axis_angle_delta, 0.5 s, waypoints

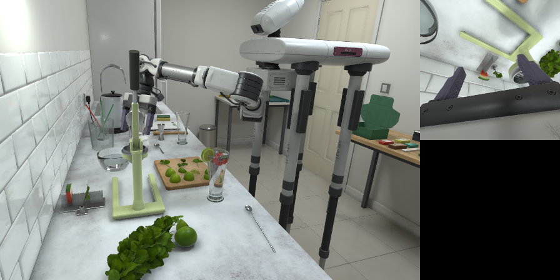R 750 122 1113, 22 23 -95, -71 71 1, 95. Base. Camera 803 1094 1376, -31 -90 -30, -95 31 4

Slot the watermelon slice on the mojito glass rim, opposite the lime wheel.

position: 11.6 3.5 -5.8; rotation: 0.05 -0.06 1.00 31.1
base: 0.0 0.0 0.0
